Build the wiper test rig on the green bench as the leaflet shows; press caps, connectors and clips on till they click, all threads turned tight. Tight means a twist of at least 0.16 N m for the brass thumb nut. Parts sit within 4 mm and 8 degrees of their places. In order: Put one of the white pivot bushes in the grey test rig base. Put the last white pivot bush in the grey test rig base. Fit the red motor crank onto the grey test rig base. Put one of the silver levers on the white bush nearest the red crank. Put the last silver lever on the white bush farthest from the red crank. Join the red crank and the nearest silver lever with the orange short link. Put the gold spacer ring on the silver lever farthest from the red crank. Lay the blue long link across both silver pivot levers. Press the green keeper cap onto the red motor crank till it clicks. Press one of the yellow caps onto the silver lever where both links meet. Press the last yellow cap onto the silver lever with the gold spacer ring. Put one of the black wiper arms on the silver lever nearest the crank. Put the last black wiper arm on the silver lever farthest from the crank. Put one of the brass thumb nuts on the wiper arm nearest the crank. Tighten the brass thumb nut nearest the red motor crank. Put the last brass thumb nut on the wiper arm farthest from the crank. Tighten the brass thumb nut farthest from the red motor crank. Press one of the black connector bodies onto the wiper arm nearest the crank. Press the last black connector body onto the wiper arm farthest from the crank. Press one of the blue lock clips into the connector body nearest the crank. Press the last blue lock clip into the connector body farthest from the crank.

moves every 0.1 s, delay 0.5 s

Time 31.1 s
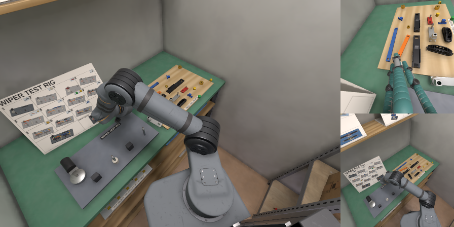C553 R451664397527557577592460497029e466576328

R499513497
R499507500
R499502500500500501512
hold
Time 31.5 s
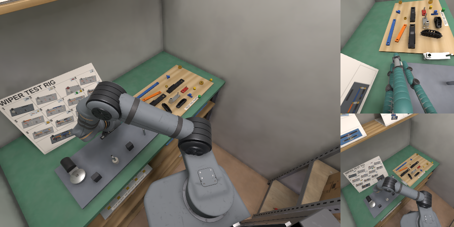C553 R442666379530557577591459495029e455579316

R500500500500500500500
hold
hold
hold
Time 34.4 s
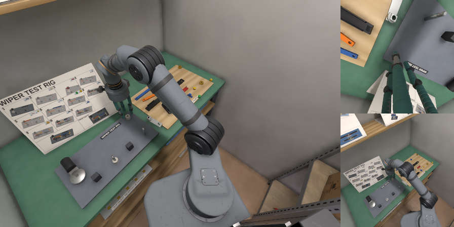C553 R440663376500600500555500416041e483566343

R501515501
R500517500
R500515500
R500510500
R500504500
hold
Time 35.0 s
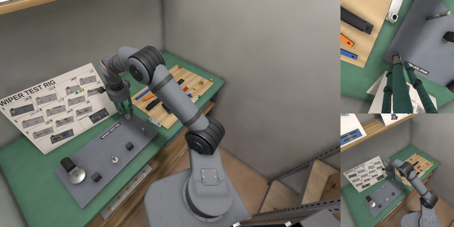C553 R440666377499600500555501416041e483568344

R500500500
R500500500500500500460
hold
hold
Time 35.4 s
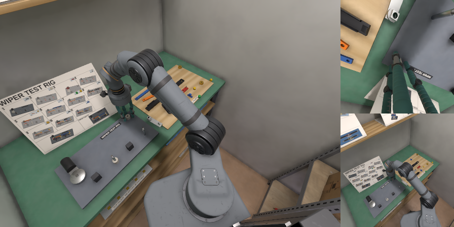C553 R440672377499600500555501416041e482570345

hold
hold
hold
hold
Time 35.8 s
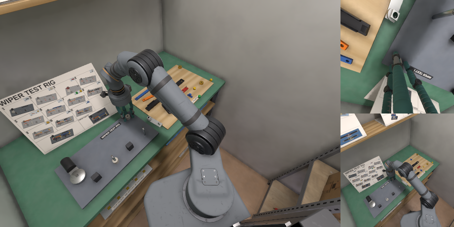C553 R440672377499600500555501416034e482570345

hold
hold
hold
R500494500
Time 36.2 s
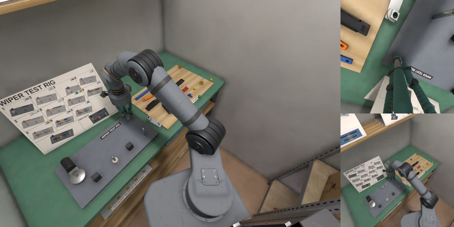C553 R440672377499600500555501416024e482570345

R502487498
R508478492
R515472484
R524472476
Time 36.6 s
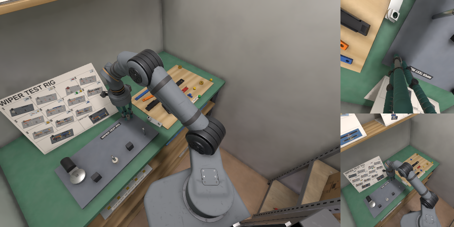C553 R440672377499600500555501416023e482570345

R529476470499500500500
R531478468
R531478468
R530479469
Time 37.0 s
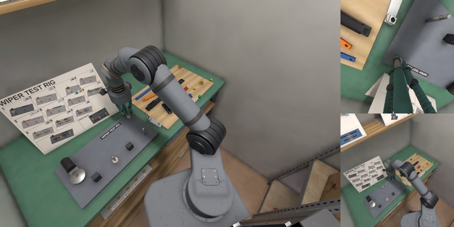C553 R444663373499600501555502416023e487563341

R527482472
R521490478
R515499484
R508506491
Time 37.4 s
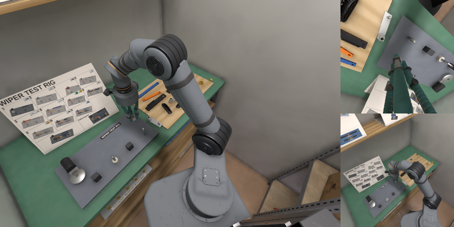C553 R455654362498600501555502416023e498554334

R503509497
R501507499
R500502500
hold
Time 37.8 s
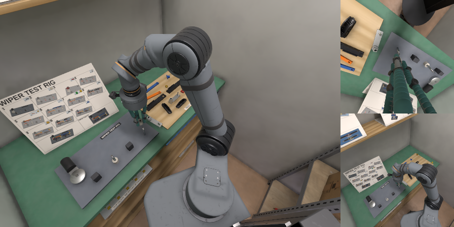C553 R466648350498600501555502416023e511545324

hold
hold
hold
hold
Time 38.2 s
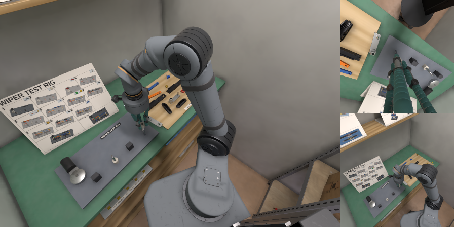C553 R467651349499600500555501416023e511546324

R500506500
R500512500
R499516500e495508504
R499516500
R500514500
R500511500
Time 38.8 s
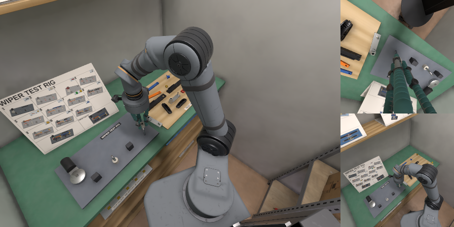C553 R467651349498600500555501416023e510546325

R500506500
R500503500
hold
hold
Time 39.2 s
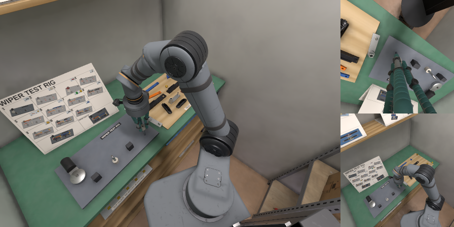C553 R466657349499600500555501416023e508548326

R500506500
R500514500
R500522500
R499525500
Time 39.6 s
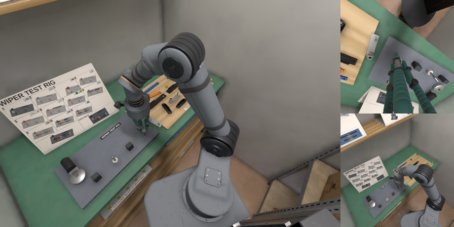C553 R467660349498600500555501416023e507550327

R499521500
R499513500
R500506500
R500502500500500500510
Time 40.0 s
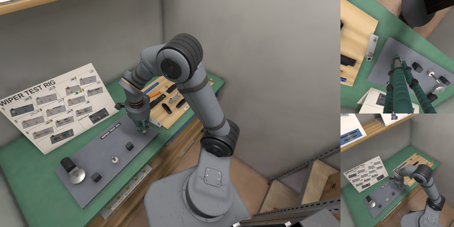C553 R467663349499600500555501416023e506551327

R500502500500500500500
hold
hold
hold
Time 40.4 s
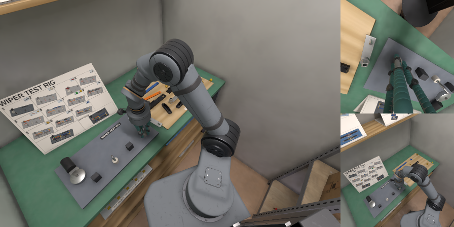C553 R466672349499600500555501416023e502555330

R500499500
hold
hold
hold
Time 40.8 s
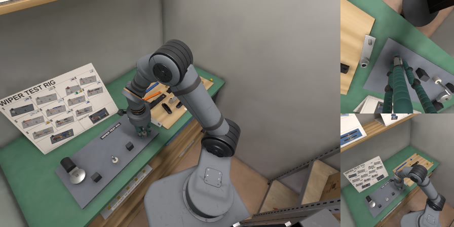C553 R466673349499600500555501416034e501555330

R500493500
R500483500
R500469500500499500500
R501459501500498500500
R504457507500497500500
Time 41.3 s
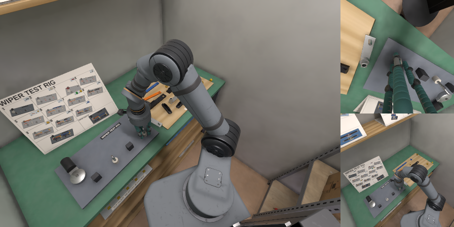C553 R466673349499600500555501416034e501555330

R510461515501496501521
R518476527501496500500
R526490537500496500500
R530500543500496500500
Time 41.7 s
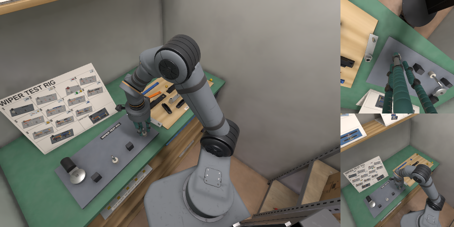C553 R467660349498600501556502417033e508549326

R531503546501496501500
R531505545501496501500
R531505544501496500500
R531504545502497500500
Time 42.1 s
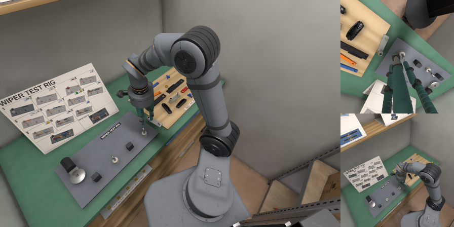C553 R472649358497600502560503420042e515546326

R531504545502497501500
R531504544502496501500
R531504544502496500500e514518525
R531504545502497500500e514519526
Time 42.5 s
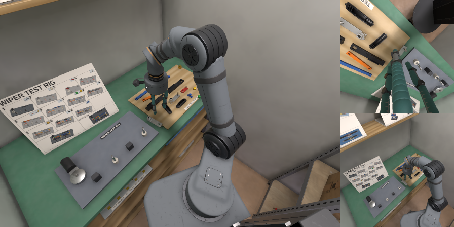C553 R488650380496600502566504425055e522549337

R532505545502497501500
R531505545502496501500
R530505544502496500500
R530505544502497500500
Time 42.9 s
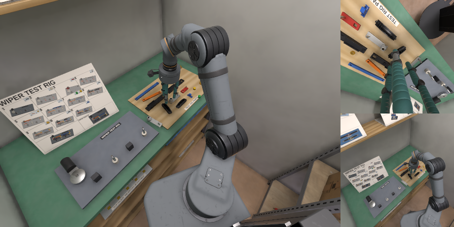C553 R502652399495600503570506429055e528555348

R528507542502497500500
R522514533502497500500
R515521522
R506520511
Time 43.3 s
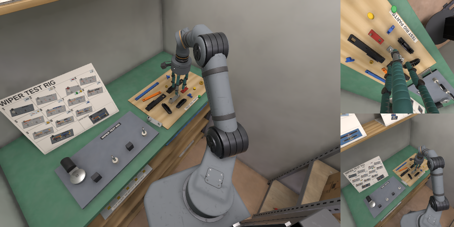C553 R514654416494600504573507432054e532562357

R501515504501500500500
R499507501
R500502500
hold
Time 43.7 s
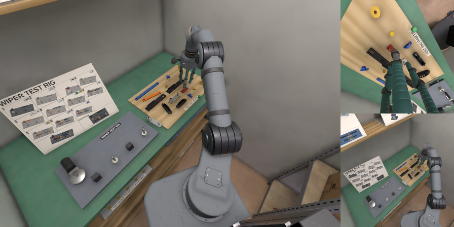C553 R526660433493600505576508436054e536577371

hold
hold
hold
hold
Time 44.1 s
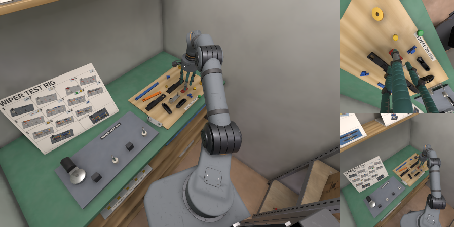C553 R527664434493600505576509436054e536579373

R500505500
R501512500
R501519500
R501522501501500499500
R501518501
R500511500
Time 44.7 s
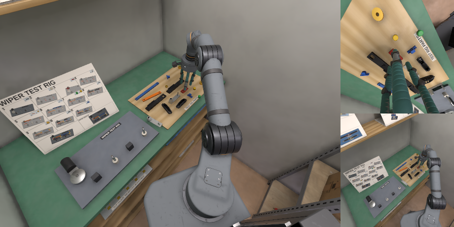C553 R527664434493600506576509436054e536579372

R500505500
hold
hold
R500500500500500500460
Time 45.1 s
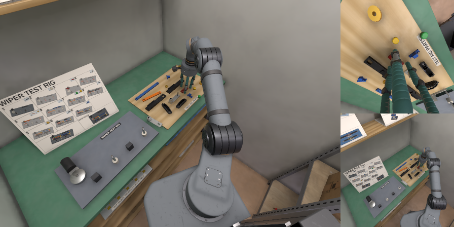C553 R527673434494600506576508436054e536582374

R500500500500500500460
R500500500500500500460
R500500500500500500460
R500500500500500500460
hold
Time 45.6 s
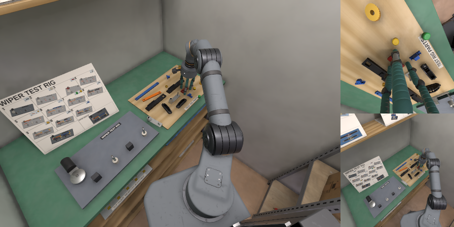C553 R527674434494600506576508436054e536583374

hold
hold
hold
hold
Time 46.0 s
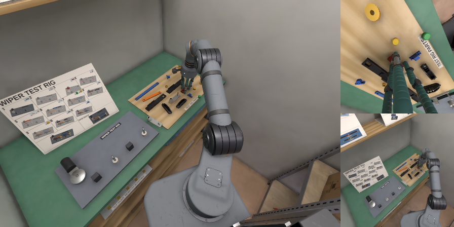C553 R527674434494600506576508436037e536583374

R500492500
R499483498
R493474491
R485470482
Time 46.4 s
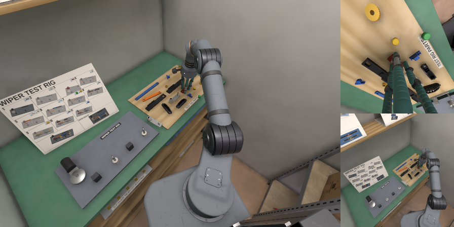C553 R527674434494600506576508436036e536583374

R475477472e492473478
R467489463
R463496459
R461498458
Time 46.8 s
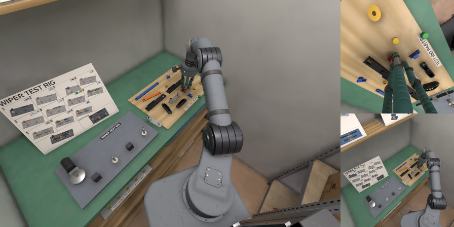C553 R527670433494600506576509436035e536578371

R462498458
R462498457
R462498458
R461498458498500501500
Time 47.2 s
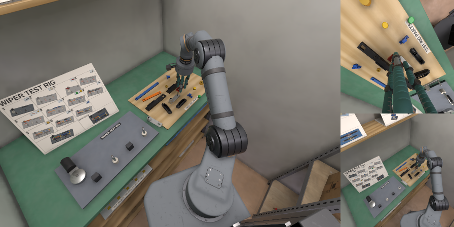C553 R515661420494600507576509436035e531566360

R462498459
R462499459499500500500
R462499458e482495479
R462498458
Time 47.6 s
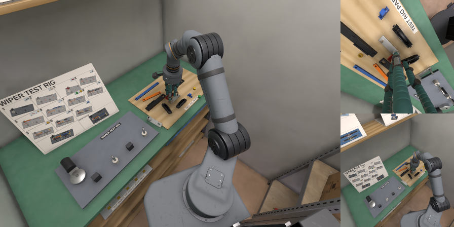C553 R500661404494600507576509436035e526560352

R464498458
R463498458
R462499458
R462498459
